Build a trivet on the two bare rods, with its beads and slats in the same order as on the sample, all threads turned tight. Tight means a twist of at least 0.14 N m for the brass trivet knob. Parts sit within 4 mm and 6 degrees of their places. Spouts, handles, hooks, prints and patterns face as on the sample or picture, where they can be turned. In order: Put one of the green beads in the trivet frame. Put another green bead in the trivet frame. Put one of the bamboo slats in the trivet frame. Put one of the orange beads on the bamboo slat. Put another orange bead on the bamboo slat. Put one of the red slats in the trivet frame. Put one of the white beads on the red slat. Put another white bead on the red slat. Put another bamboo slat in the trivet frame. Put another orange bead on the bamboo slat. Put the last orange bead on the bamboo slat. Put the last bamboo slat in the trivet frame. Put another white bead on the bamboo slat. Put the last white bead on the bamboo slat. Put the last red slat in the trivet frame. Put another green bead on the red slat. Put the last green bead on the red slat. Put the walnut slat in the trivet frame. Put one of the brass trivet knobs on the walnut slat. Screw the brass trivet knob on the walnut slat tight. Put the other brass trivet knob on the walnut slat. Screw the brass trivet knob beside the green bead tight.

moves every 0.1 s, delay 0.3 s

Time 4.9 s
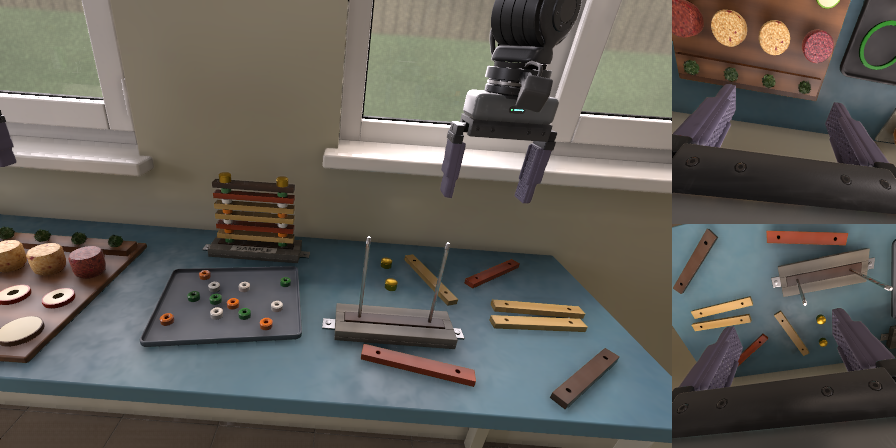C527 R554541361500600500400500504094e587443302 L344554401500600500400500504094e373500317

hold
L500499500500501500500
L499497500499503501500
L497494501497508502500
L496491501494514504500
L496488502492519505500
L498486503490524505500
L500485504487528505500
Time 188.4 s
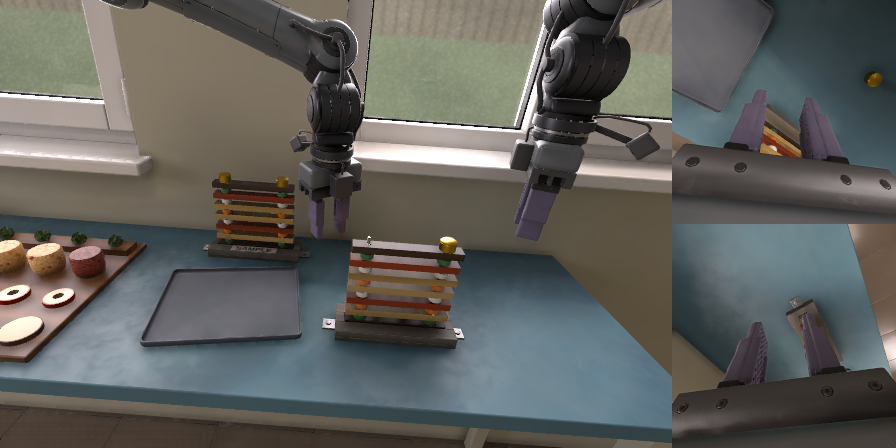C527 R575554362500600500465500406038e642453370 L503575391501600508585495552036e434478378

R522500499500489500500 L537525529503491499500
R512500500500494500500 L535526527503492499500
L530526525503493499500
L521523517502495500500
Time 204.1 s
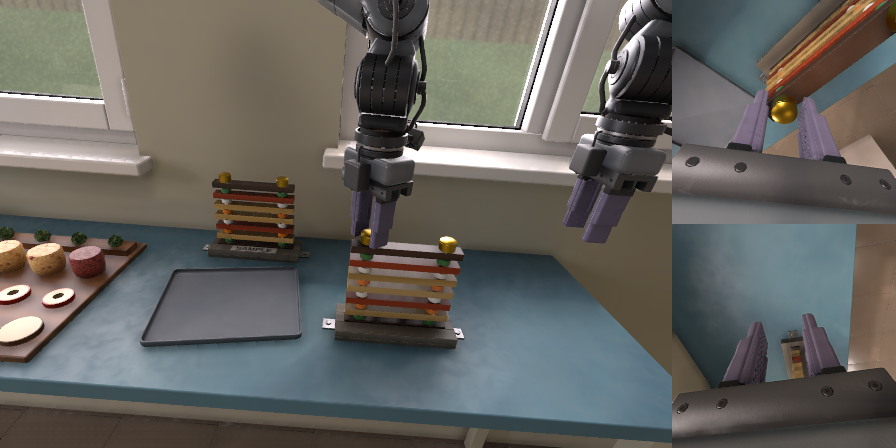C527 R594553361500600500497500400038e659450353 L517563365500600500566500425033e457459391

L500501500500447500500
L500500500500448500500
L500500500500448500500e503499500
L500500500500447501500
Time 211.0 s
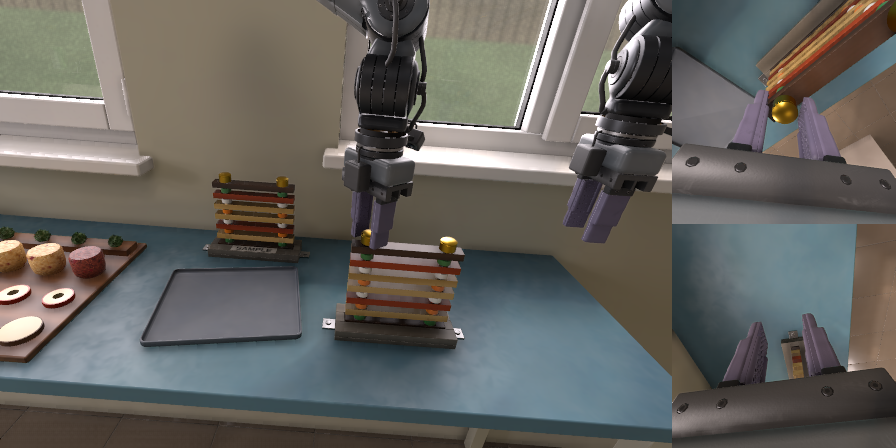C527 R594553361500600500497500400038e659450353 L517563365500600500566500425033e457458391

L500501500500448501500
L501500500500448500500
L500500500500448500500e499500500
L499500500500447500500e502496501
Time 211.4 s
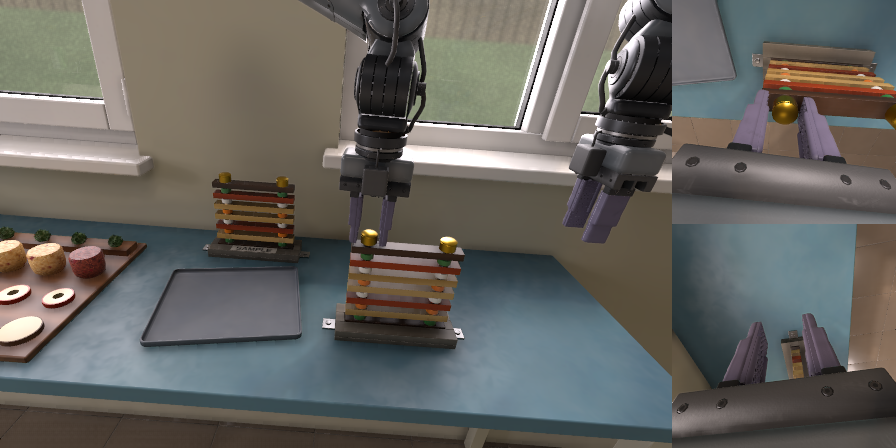C527 R594553361500600500497500400038e659450353 L517563365500600500600500495033e454463389

L500499501500447500500
L500500499500448500500e501500500
L500500499500448500500e502498501
L500500501500447500500
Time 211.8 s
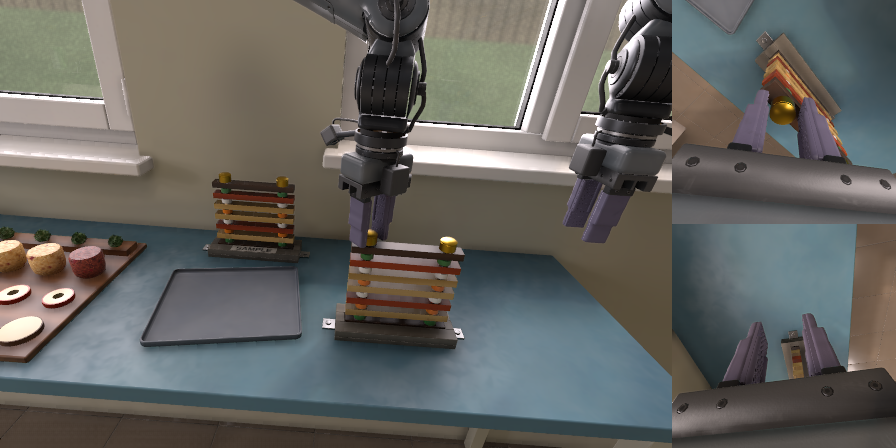C527 R594553361500600500497500400038e659450353 L517563365500600500580500560033e453465389

L500500500500447500500e501498501
L499500500500447500500e503494502
L500500501500448500500
L500500499499451500500e499505498
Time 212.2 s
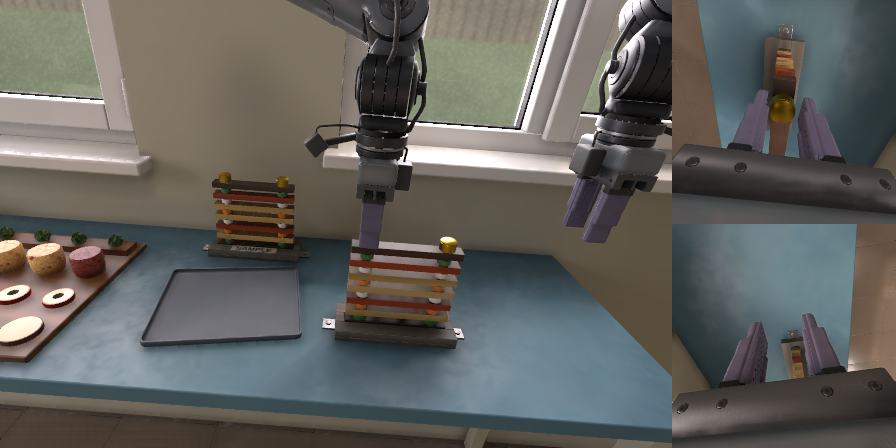C527 R594553361500600500497500400038e659450353 L517563365500600500502500600033e453466388

L500500499499469500500
hold
hold
L500500500500500500467
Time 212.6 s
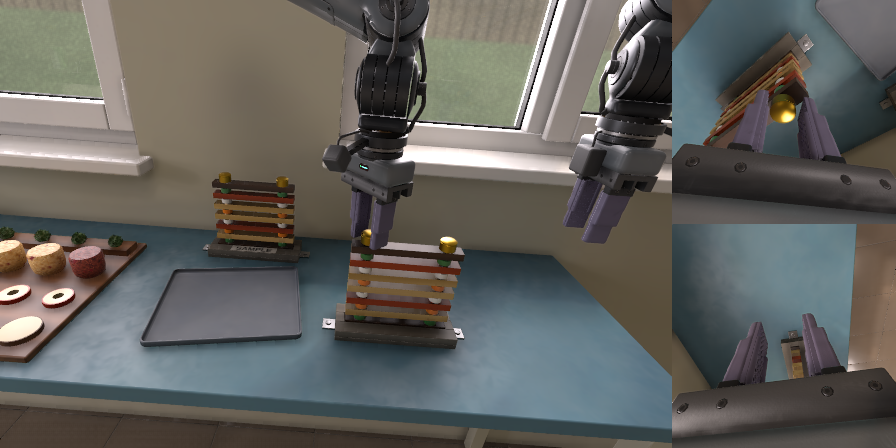C527 R594553361500600500497500400038e659450353 L517563365500600500435500576033e453466388

hold
hold
hold
hold
hold
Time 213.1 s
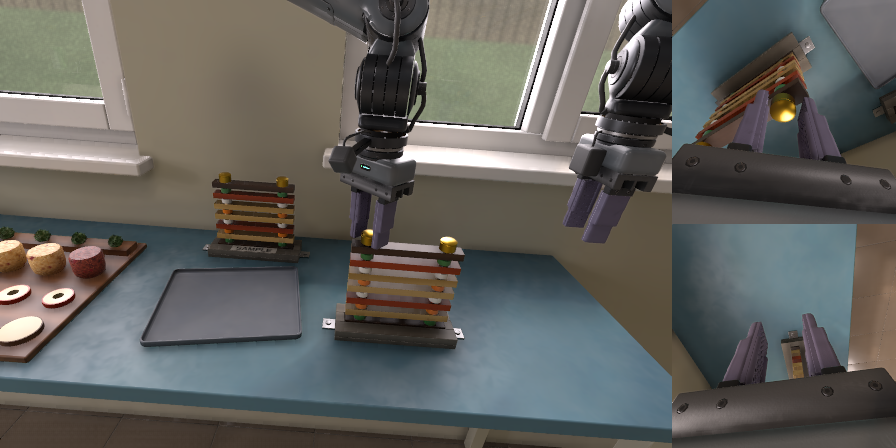C527 R594553361500600500497500400038e659450353 L517563365500600500432500573033e453466388

L499500500500504500500
L499500500500522500500
L500500500500542500500e507489504
L500500500501551500500
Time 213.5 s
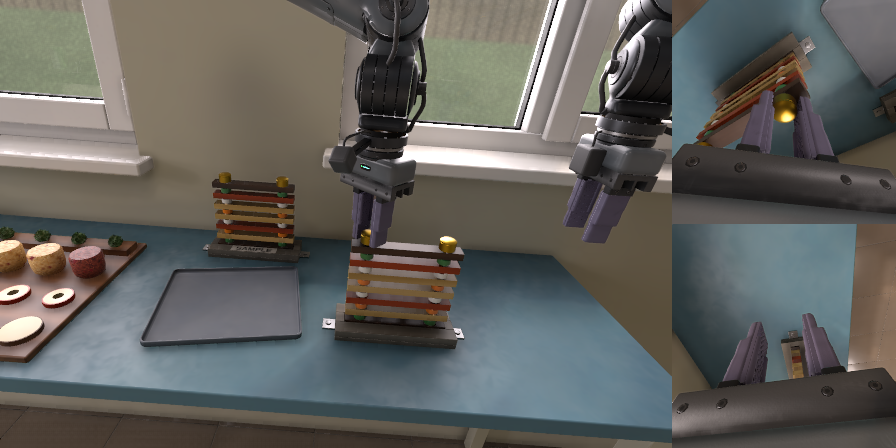C527 R594553361500600500497500400038e659450353 L517563365500600500433500574024e453466388

L499500500501552500500
L499500500500552500500e509486504
L499500501500553501500
L499500501501553500500
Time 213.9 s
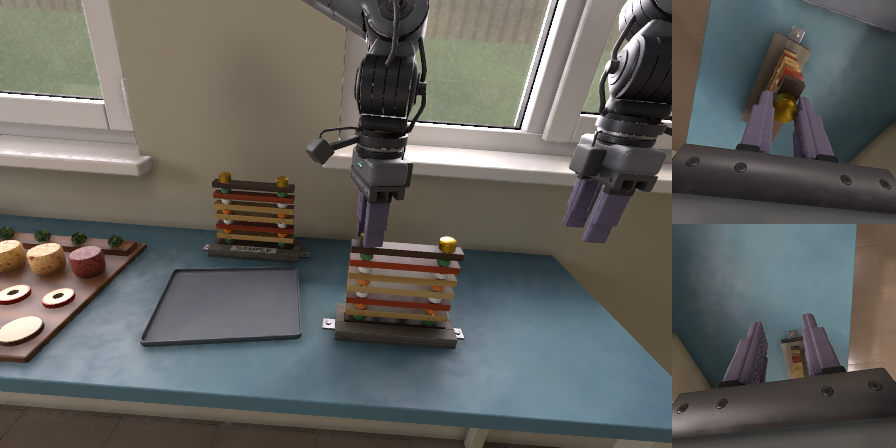C527 R594553361500600500497500400038e659450353 L517563365500600500478500598024e454463389

L500500500501553500500
L500500500501552500500
L500500501500552500500e510486503
L500500501500553500500
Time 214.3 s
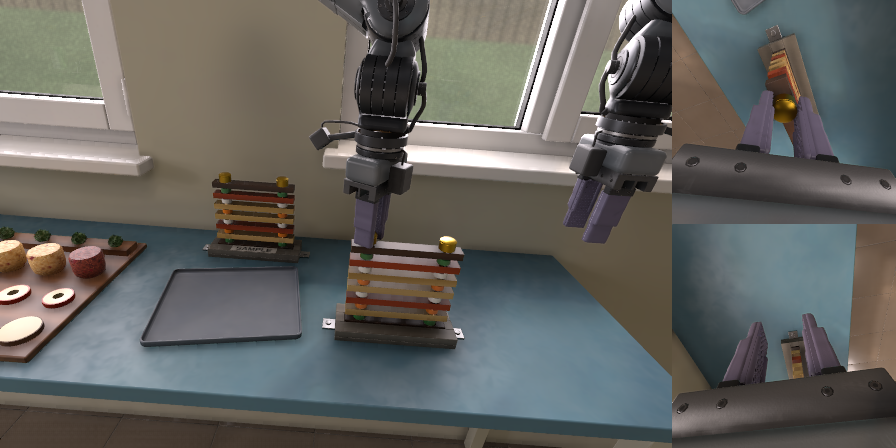C527 R594553361500600500497500400038e659450353 L517563365500600500555500584024e458457391

L500500501500553500500
L500500500500553500500e512485502
L500500500500552500500
L500500500500552500500e504495501
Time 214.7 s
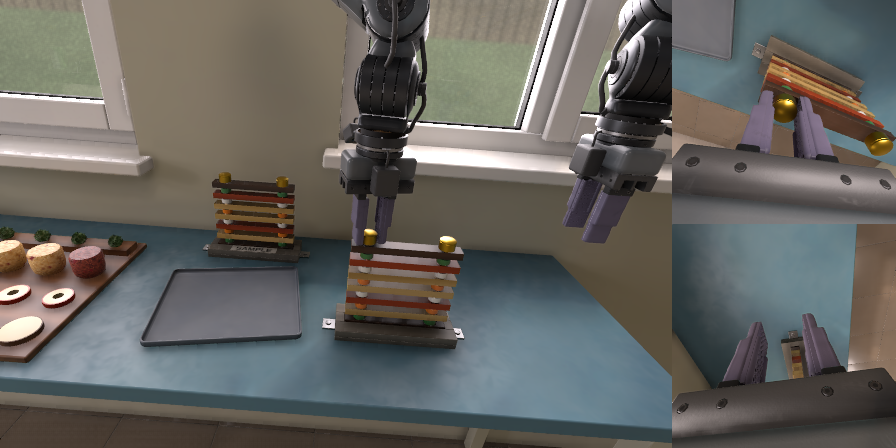C527 R594553361500600500497500400038e659450353 L517563365500600500600500509024e462452392

L500500500500553500500
L500500500501553500500e500501500
L501500500500552500500e500503499
L501500500500552500500e502499500
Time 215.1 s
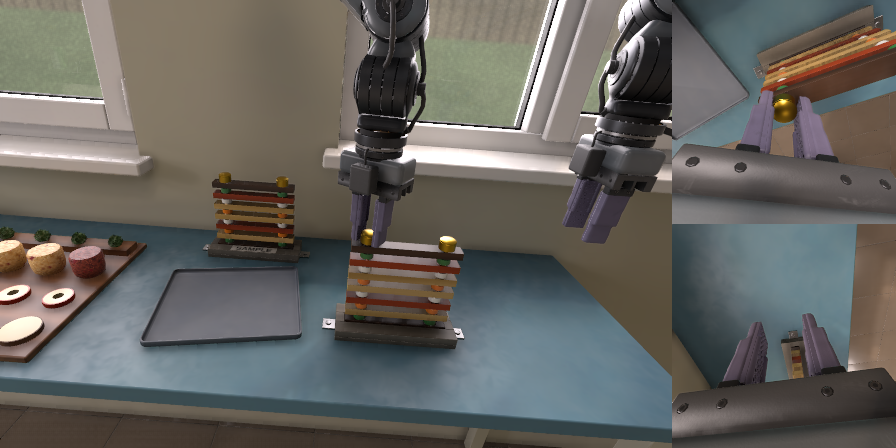C527 R594553361500600500497500400038e659450353 L516563365500600500576500435024e465447392

L501500501500553500500e500499501
L501500500500553500500
L501500500500552500500e499501501
Re499498501 L501500500500553500500
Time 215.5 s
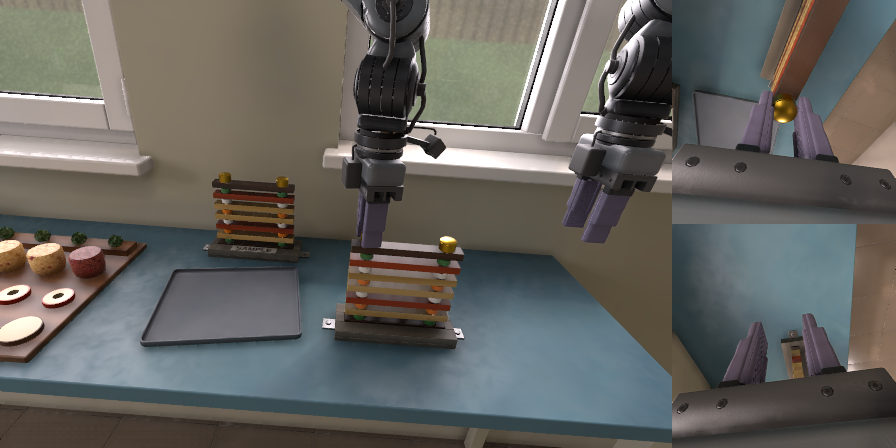C527 R594553361500600500497500400038e659450353 L516563365500600500507500400024e465447392

L500500500500553500500e499501500
L500500500500553500500e497503500
L500500500500549500510
L500500500500530500509
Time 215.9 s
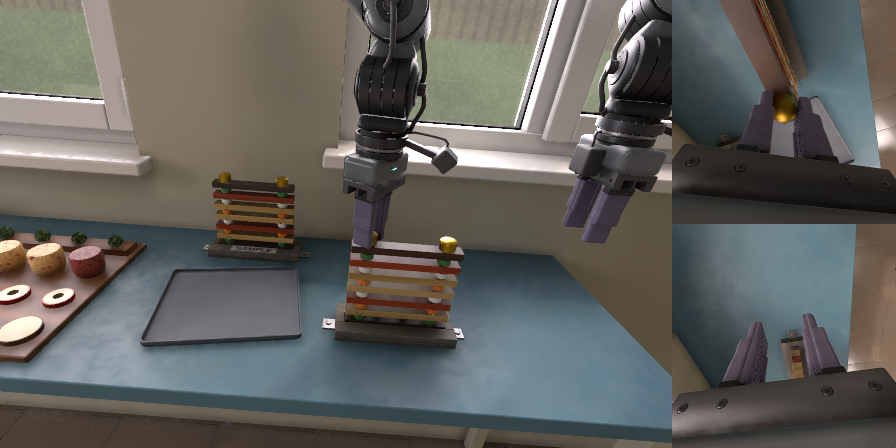C527 R594553361500600500497500400038e659450353 L517563365500600500433500426024e466446393

L500500500500510500500
hold
hold
L500500500500500500500
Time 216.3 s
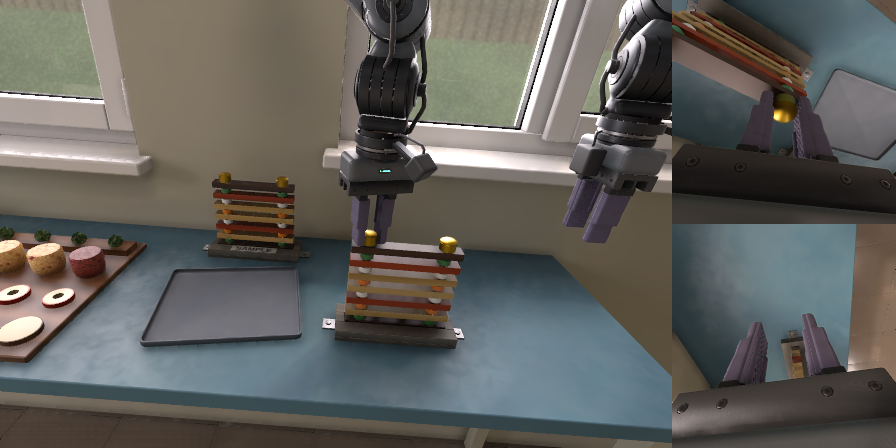C527 R594553361500600500497500400038e659450353 L517563365500600500404500473024e467446393

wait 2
L500500500500478500500
L500500500500456500500
L500500500500448500500
L500500501500447500500
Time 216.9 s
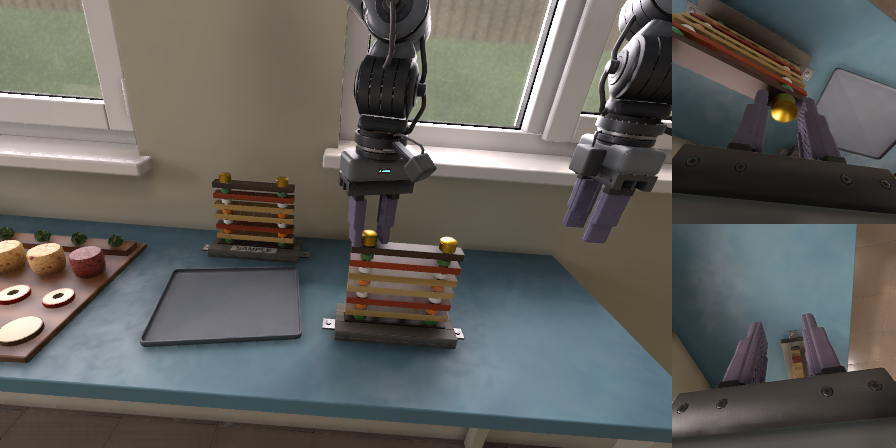C527 R594553361500600500497500400038e659450353 L517563365500600500404500473033e467446393

L500500500500447500500
L500500500500448500500
L500500500500448500500e493511497
L500501500500447500500
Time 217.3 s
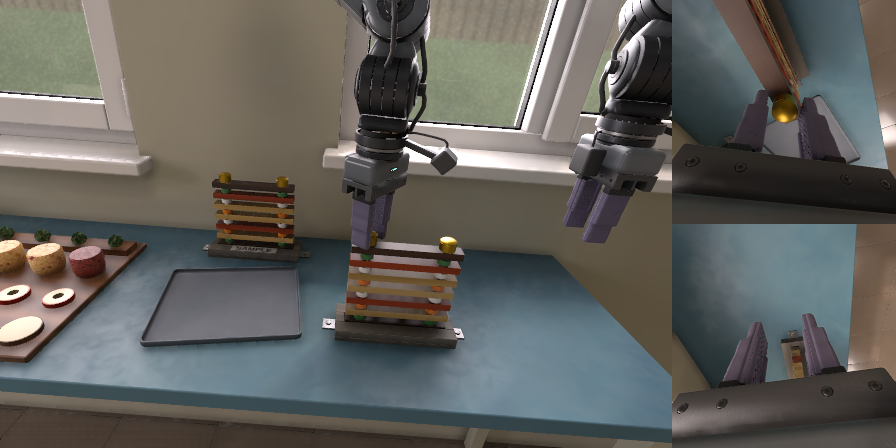C527 R594553361500600500497500400038e659450353 L517563365500600500446500416033e462452392

L500501500500447500500
L500500500500448500500
L500500500500448500500
L500500500500447500500e495510497
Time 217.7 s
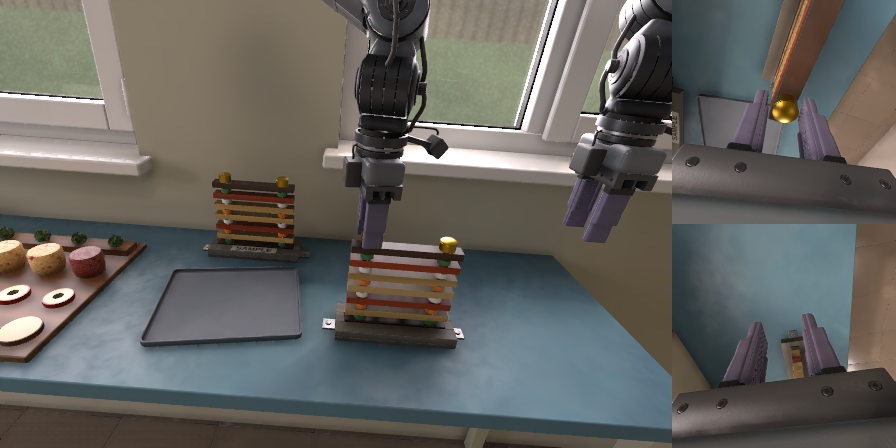C527 R594553361500600500497500400038e659450353 L517563365500600500512500401033e458457391

L500500500500447500500
L500500500500448500500
L500500500500448500500
L500500500500447501500e501499501
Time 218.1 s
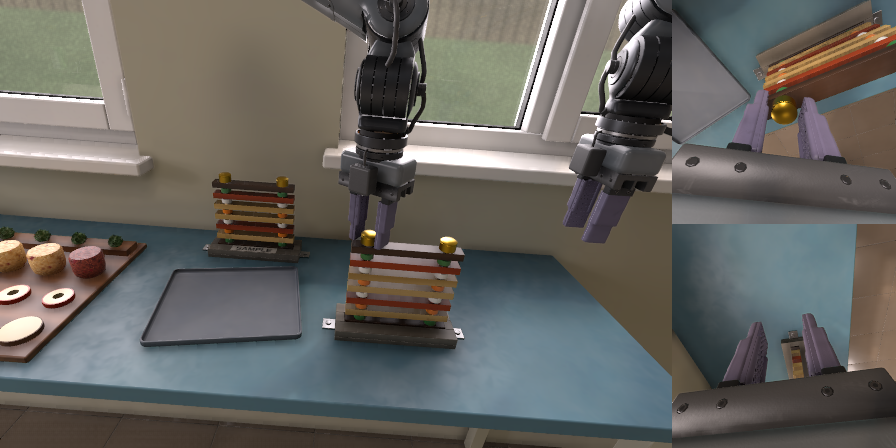C527 R594553361500600500497500400038e659450353 L517563365500600500585500448033e455463389

L500500500500447501500e504496502
L500500501500448500500
L500500499500448500500e501500500
L499500499500447500500e504496501
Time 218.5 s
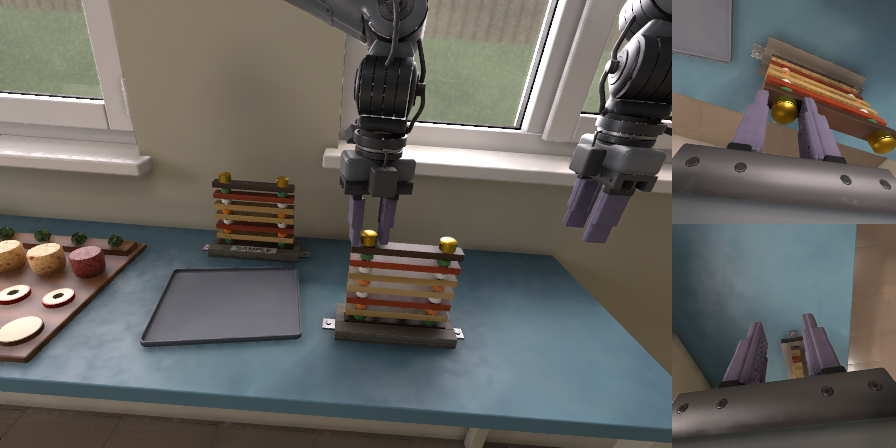C527 R594553361500600500497500400038e659450353 L516563365500600500597500525033e453466388

L501500501500447500500e500500500
L500500500500447500500e500498501
L499500500500448500500e501499500
L500500500500448500500e498503499
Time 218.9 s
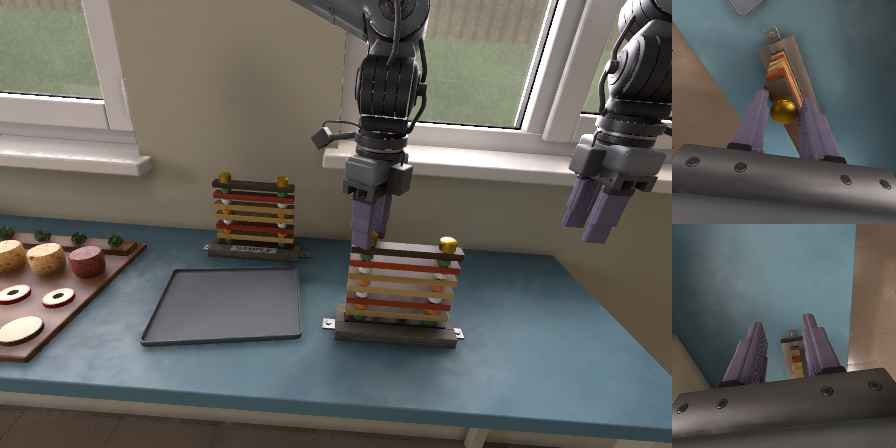C527 R594553361500600500497500400038e659450353 L517563365500600500550500587033e453466389

L500500500500447500500e501498501
L500500500500451500500
L500500500500470500500
L500500499500489500500
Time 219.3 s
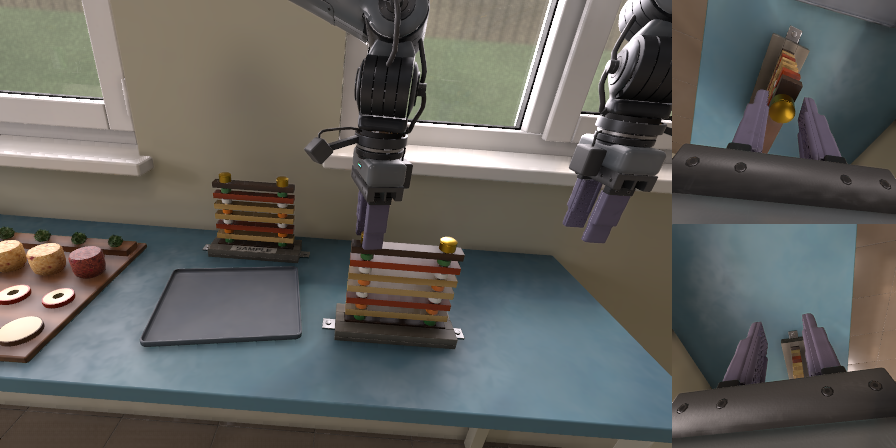C527 R594553361500600500497500400038e659450353 L517563365500600500473500596033e453466388

hold
L500500500500500500467
hold
hold
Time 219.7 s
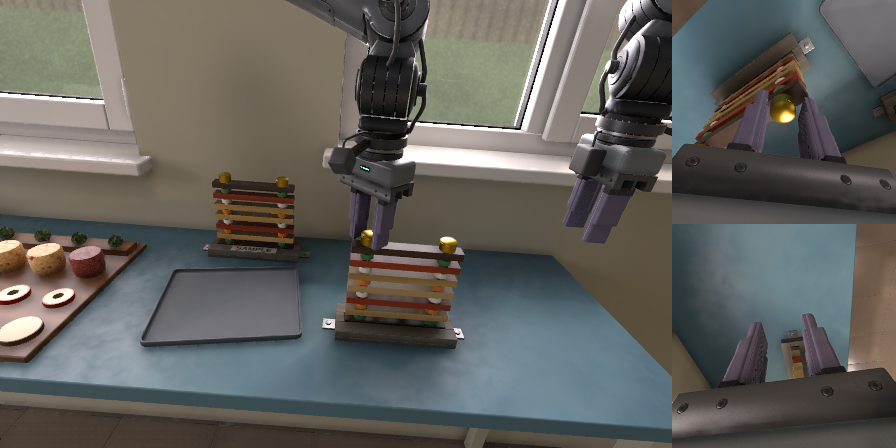C527 R594553361500600500497500400038e659450353 L517563365500600500432500573033e453467388

hold
hold
hold
L500500501500504500500e501497501
L500500501500523500500e503492503
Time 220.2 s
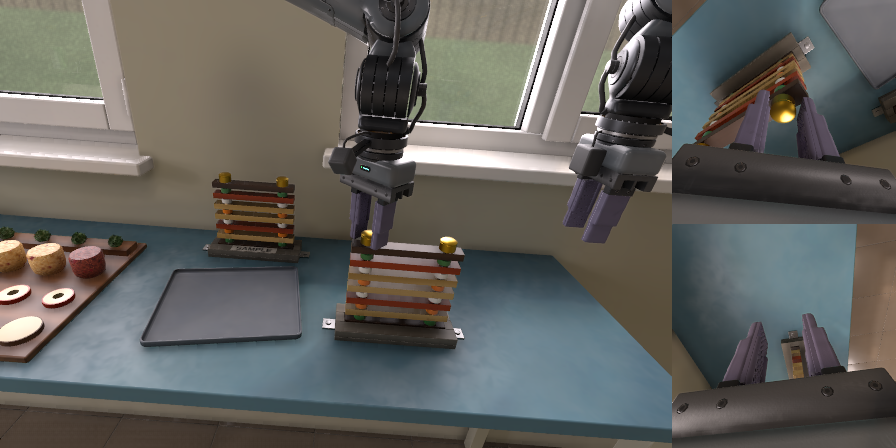C527 R594553361500600500497500400038e659450353 L517563365500600500432500573025e453467388

L500500500500542500500
L500500500500550500500
L500500500500552500500e508487504
L500500500500553500500
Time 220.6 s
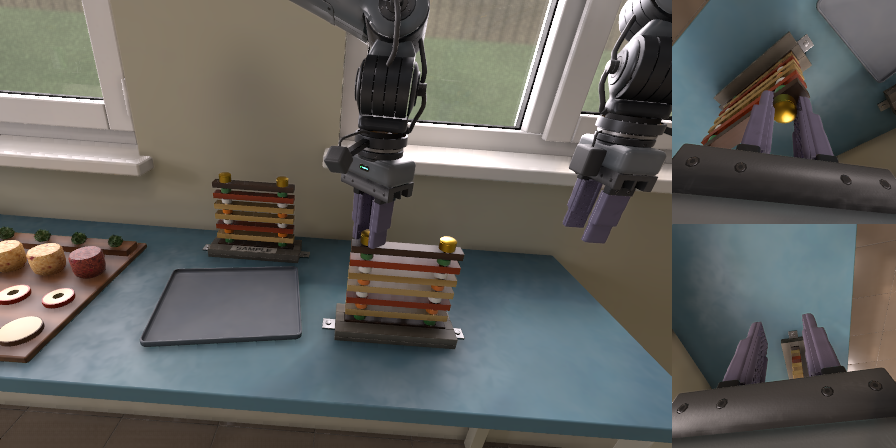C527 R594553361500600500497500400038e659450353 L517563365500600500437500578024e454465389

L500500500500553500500
L500500500500553500500e509486504
L500500500500553500500
L500500500500552500500
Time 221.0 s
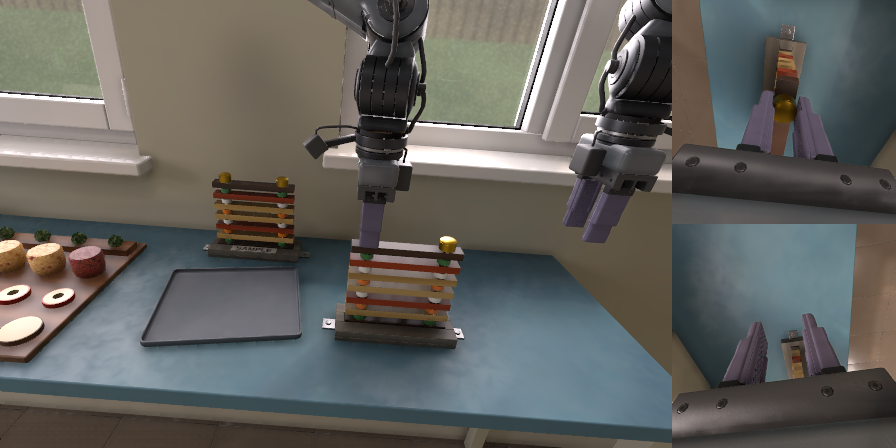C527 R594553361500600500497500400038e659450353 L517563365500600500518500598024e456460390

L500500500501552500500
L500500500501553500500e513484503
L500500500500553500500
L500500501500552500500
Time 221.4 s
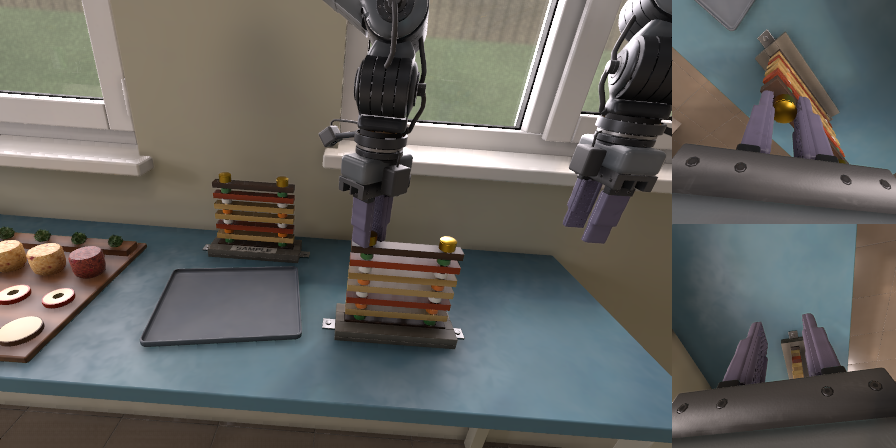C527 R594553361500600500497500400038e659450353 L517563365500600500577500564024e459455391

L500500500500552500500
L500500500500553500500e504498499
L500500500500553500500
L500500500500552500500e499501500
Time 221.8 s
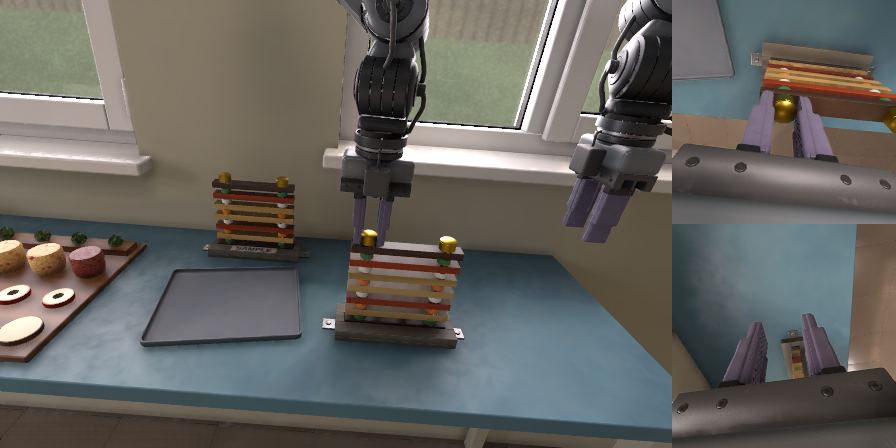C527 R594553361500600500497500400038e659450353 L517563365500600500598500480024e464449392

L500500501501552500500
L500500501501553500500e500501500
L500500501500553500500e500502499
L500500500500553500500e502500499
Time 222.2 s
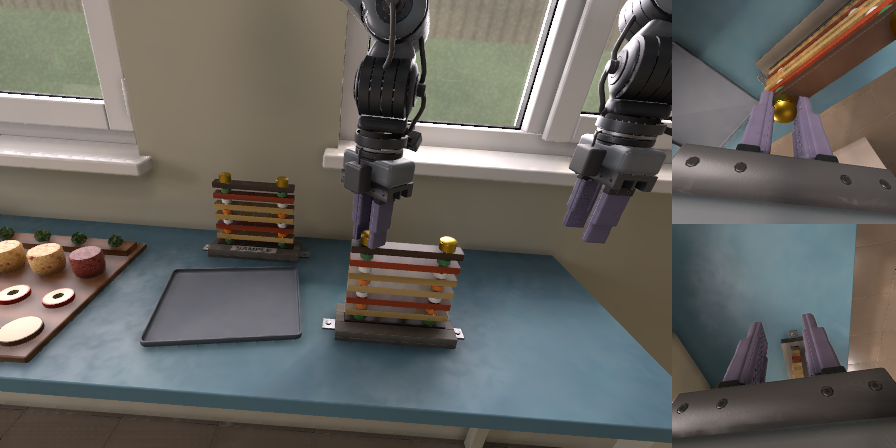C527 R594553361500600500497500400038e659450353 L517563365500600499554500416024e465447392

L500500500501553500500e501500500
L500500500501552500500
L500500501500552500500e498502500
L500500501500553500500
